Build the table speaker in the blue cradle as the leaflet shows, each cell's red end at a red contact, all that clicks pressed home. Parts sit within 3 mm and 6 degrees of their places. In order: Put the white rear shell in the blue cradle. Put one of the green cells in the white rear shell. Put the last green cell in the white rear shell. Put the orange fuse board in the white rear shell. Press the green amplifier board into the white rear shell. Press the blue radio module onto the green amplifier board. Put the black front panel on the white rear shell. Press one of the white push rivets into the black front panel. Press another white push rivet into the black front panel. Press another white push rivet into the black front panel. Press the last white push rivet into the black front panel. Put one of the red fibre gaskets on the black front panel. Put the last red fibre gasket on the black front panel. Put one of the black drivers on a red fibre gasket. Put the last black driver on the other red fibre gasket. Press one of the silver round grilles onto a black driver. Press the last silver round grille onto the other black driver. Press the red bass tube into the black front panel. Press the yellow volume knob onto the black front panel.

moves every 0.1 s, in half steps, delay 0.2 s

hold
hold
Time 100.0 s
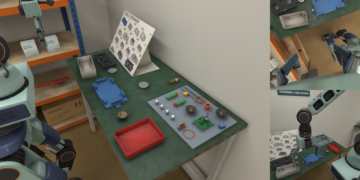C538 R387588462500600500542500409138e388468391

hold
hold
Re508500501
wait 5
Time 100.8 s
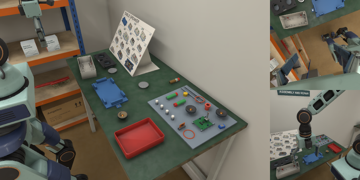C538 R387588462500600500542500409138e389468391

B501499500
B505495500
B512488500
B519481500
B525474500
B529470500
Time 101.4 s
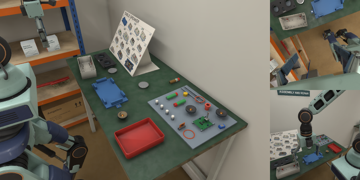C538 R393588460500600500542500409138e395468388

B532468500
B532468500
B530470500
B526474500
B522478500
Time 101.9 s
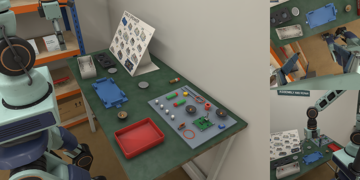C538 R416588452500600500542500409138e417468380

B515485500
B507493500
hold
hold
hold
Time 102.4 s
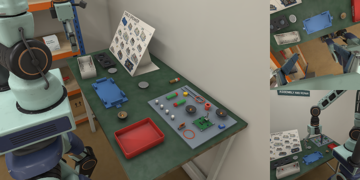C538 R425588448500600500542500409138e426468377

hold
R500500502500498500472
R497500517500488500500
R495502538500474500500
R492518565500456500500
R487538586500440500500
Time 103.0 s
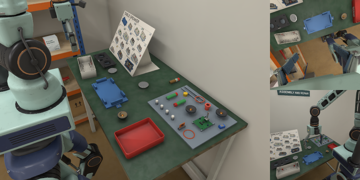C538 R424588451500600500547500412126e429468380

R487554594500434500500
R487560594502434502500
R487564594502434502500
R487566594502434500500
R488572592504436499500
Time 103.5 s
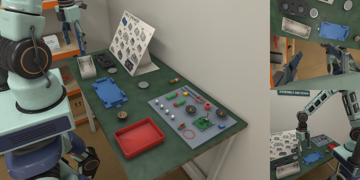C538 R422601474500600499588500452110e444482409

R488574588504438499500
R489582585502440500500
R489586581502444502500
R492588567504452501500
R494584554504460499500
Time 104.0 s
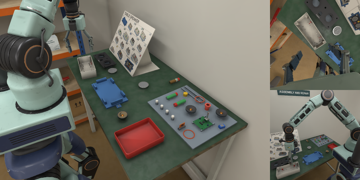C538 R418622498500600498600500508110e448506434

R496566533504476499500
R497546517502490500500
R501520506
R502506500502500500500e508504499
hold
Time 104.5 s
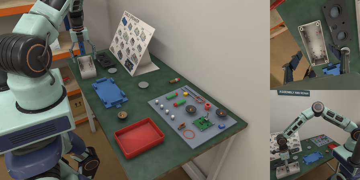C538 R417639508500600499594500533110e447521442

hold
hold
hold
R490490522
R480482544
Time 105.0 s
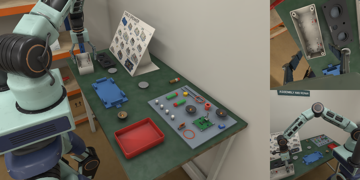C538 R417640508500600500594500533110e448521442

R474492547
R481506538
R490508522
hold
hold
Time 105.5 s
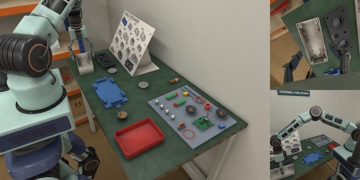C538 R413638518500600499594500533110e442527447

R500500502
hold
R500500500
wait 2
R495518507
R492534514500502500500
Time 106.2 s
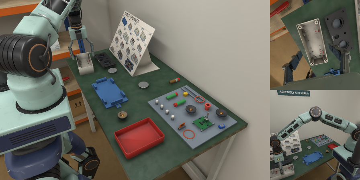C538 R413638518500600500594500533110e442527446

R494544509
R499542504
R500526500
hold
hold
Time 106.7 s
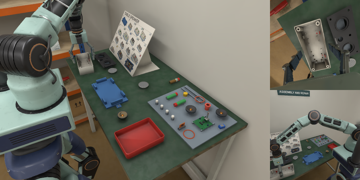C538 R412647520500600500595500532110e440535449

hold
R500500500500500500476
hold
hold
hold
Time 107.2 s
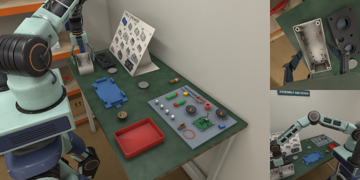C538 R412648520500600500595500532106e440535449

hold
hold
R500498498500500500496
R505480493
R517458483500498500500
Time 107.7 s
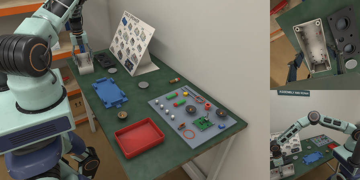C538 R412648520500600500595500532090e440534449

R540446454500496500500
R564452425500494500500e564418450
R579462408498494500500e572422440
R582472404498494500500e566432437
R580480404498492500500
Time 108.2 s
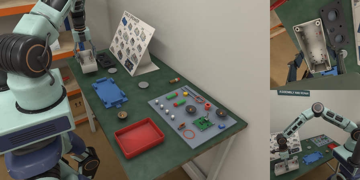C538 R424636505501600501593499536090e452516438

R582484402498492500500
R585488399498494498500
R582492402498494498500
R584494401498492500500
R584498401498492500500e545472427
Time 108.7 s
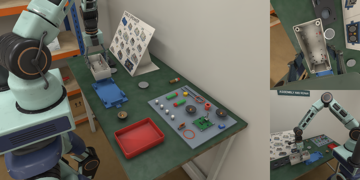C538 R446633478501600501591499542090e465500419

R577502409498494500500
R570506416498494498500
R554508437498496498500
R534512461
R514508485
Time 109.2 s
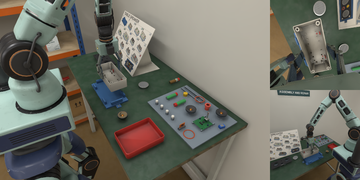C538 R466634455500600501588499547090e475494402

hold
R500498500
hold
hold
hold
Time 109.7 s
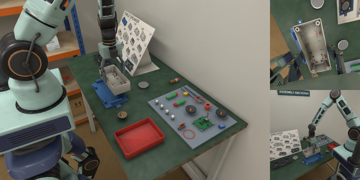C538 R468635453501600500588499547090e475494401

R480508489
R462518479
R459526477500498500500
R466530480
R481530487
R493526495
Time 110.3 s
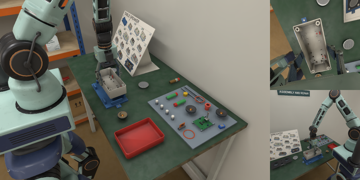C538 R461639449501600500588499548090e471494406

R498522500
R500520498
R500512500
hold
hold
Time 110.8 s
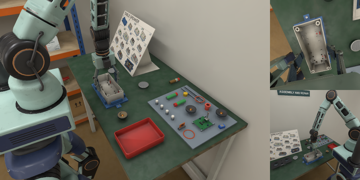C538 R459645448501600500588499548090e471497410

R500504500500500500512
hold
R500504500
hold
R500488500
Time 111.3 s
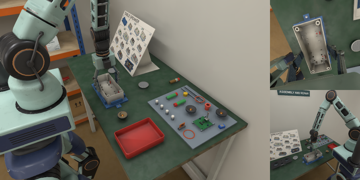C538 R459646448500600500588499548102e471497411

R500470500
R502460500
R502464500
R500476500
R500490500
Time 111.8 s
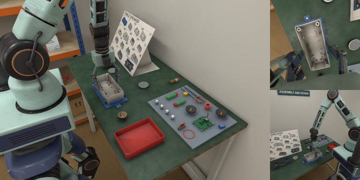C538 R459640448501600500588499548102e470493405

hold
hold
hold
R519490494500510500460
R543482488500522500460
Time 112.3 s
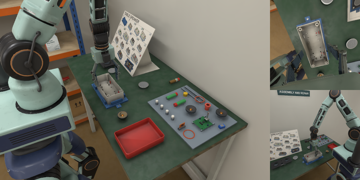C538 R459637448500600500588499548102e470492404

R571482479500534500460
R596490470500546500460
R610494466500552500460e535504449
R612498465500554500464
R608502468500554500500
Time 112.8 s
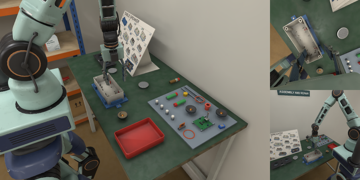C538 R477634442501600500598499519061e476491393

R610502468500556500500
R610504466500554498500
R612506465500554498500
R612508465500554498500
R612510467500554498500
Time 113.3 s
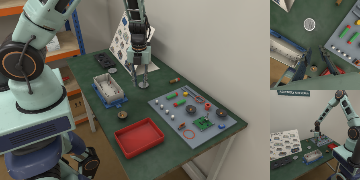C538 R507634433500600500595500469032e485495384

R610510468500554498500
R608512468500554498500
R600516469502550498500e536542485
R588518472500544498500
R562518481500530500500
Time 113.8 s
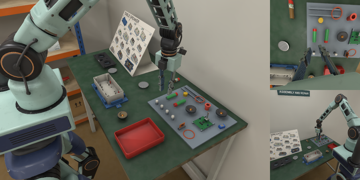C538 R537637424500600500567500426032e495506380

R535518490500518498500
R515510495
R506502499
hold
hold
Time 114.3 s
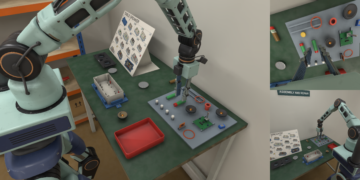C538 R549641420500600500550500413032e499511379

hold
R498522500
R496542499
R498544498500500502500
R500532500
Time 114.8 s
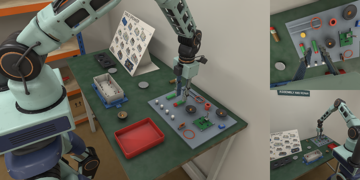C538 R548644420501600500550499414032e500514380

R500518500
hold
R500500500
hold
R500500500500500500468
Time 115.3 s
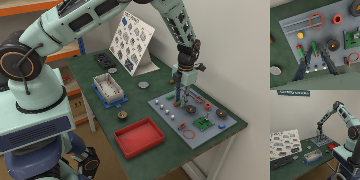C538 R548650419500600500550500414032e501517381

hold
hold
hold
hold
hold
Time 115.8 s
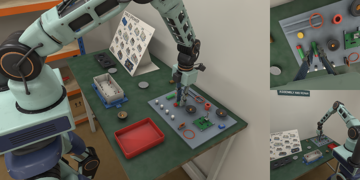C538 R548650419500600500550500414017e501517381

R498496500500498500500
R494480503500494500500
R485464507500486500500
R460456515500464500500
R436456526500442500500
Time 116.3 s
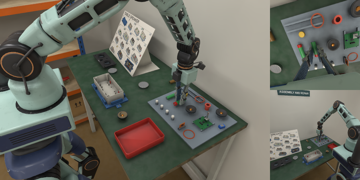C538 R547646420500600500555500416017e500514380

R421464533500428500500
R415472536500422500500
R413478536500420502500
R413482536498418502500e485480497
R413486536498418500500
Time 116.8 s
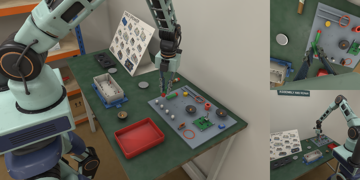C538 R526637429501600500594499467017e492502380

R411488535500420500500
R413488536500422502500
R415490536500420502500
R415492536500420502500
R413494534500420500500
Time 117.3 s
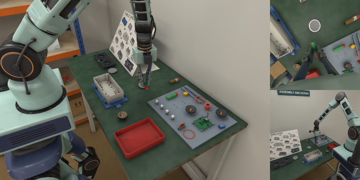C538 R502634439501600500590500543017e488498382

R413494534500420500500e498504521
R411496537500420502500
R415498536500422502500
R415498534500422500500
R413498534500422500500
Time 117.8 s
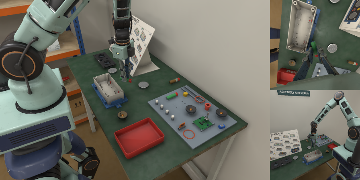C538 R478633449500600500535500594017e487499389

R413500536500420502500
R421504533500426502500
R430506529502434502500e499526539
R445510522502450502500e500524533
R466510514500470500500e500518524
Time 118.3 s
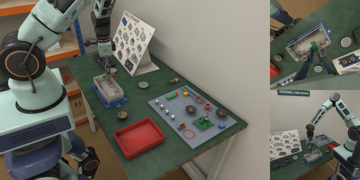C538 R456633458500600500465500594017e485504400

R487506506500486500500
hold
R500500500
hold
hold
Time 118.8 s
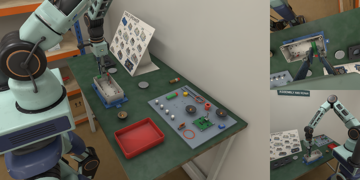C538 R452635460500600500452500587017e485506404

R500526500
R502552502500502498500
R502558502
R500548500
R500536498
R500526500
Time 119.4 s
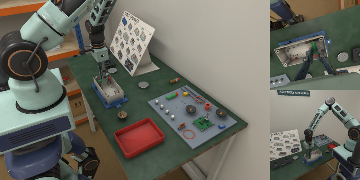C538 R452645460501600500452501588017e486512410

R500512500
hold
hold
R500502500500500500510
R500502500500500500509
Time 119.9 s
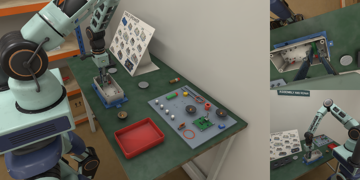C538 R452649460501600500452500588017e486514412

hold
hold
R500486500
R500460500
R502444500e500470469
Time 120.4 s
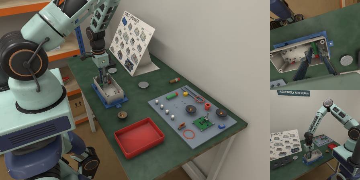C538 R452649460501600500452500588026e486514411

R502444500
R511454496498512500500
R531468492496532499500
R554482486495554497500
R572490481495572497500
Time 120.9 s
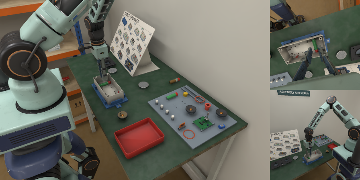C538 R454636460501600500458501591026e485506404

R581494475497582494500
R585496474497584492500
R585498476496586491500e501490482
R581500477496584491500
R583502475498582490500
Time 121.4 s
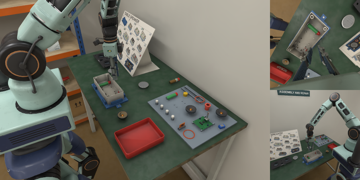C538 R474634454504600495528504596026e485501397

R583502477498582488500
R581504477498582488500
R581504477499584486500
R583506475501582486500
R583506475501582484500
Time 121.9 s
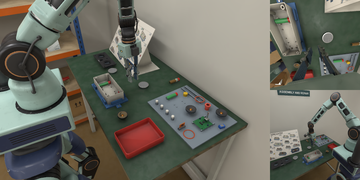C538 R497635447507599488588500547026e484500396

R583508475501582484500e508514509
R583508477501582484500e510516508
R583510475503582481500e510518512
R581510477503582481500
R577512478503578481500
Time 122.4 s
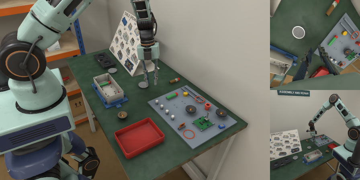C538 R520636440510598483594485470026e487504399

R571516479503570481500
R560516483503558483500
R541516488504540487500
R521514494502520491500
hold
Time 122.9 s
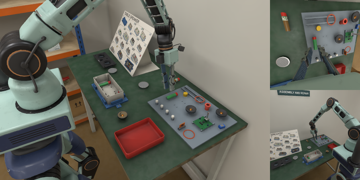C538 R539640434512597478553474419026e490511403

hold
R500500500500500500500
hold
hold
hold
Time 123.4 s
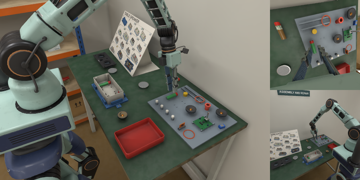C538 R540641434514597478548474416026e490512403

R498520498
R496538499
R498540500
R498530500
R500518500500500500500
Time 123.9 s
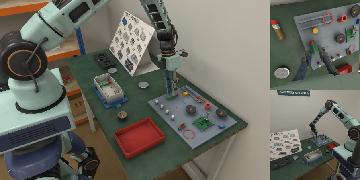C538 R540648434513596477548474416026e491515405

hold
R500500500
hold
hold
hold
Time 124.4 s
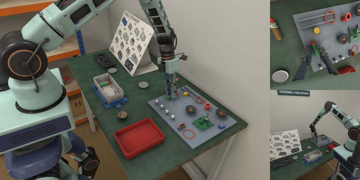C538 R540650434513596477548474416026e491517406

R500500500500500500474
hold
hold
hold
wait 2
R496486501
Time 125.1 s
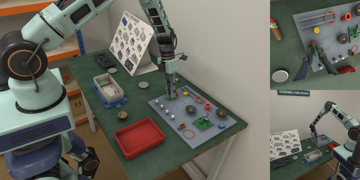C538 R540650433513596477548474416017e491517406

R486464501
R460446501
R417442503e456436492
R387450504
R374462503498502502500
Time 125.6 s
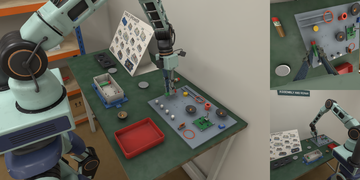C538 R533642434514597478548474416017e485506404

R370472503
R369480504
R367486504498502502500
R369492504
R373496505
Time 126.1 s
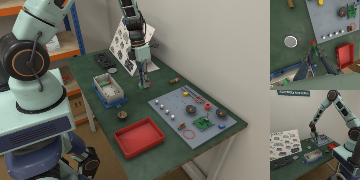C538 R499633435514597478547474416017e467492407

R379500504e453486519
R399506502498502502500e465494521
R431514502e477502520
R464512503e490506514
R486506501e499504504
